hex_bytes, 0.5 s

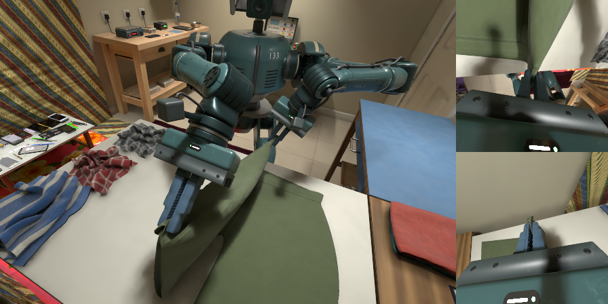R -61 269 175, -33 67 -66, -89 0 45, 5. L 164 362 525, -29 94 18, -80 -34 49, 8. Base. Camera 1275, 4 62 78, 100 -7 0

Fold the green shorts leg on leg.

7FD7F8803800800800F018008017F4800800800F42800800800
